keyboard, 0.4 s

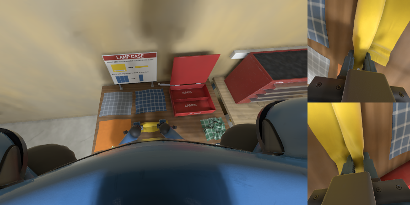R 67 888 248, -4 90 43, -9 -43 90, 24. L -131 889 229, -3 90 43, 10 43 -90, 24. Base. Head -6 63. Camera 920, 0 89 46, 100 0 0

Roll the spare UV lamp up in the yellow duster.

R> s1 i14 j1 x8 L> s1 i14 j2 x8
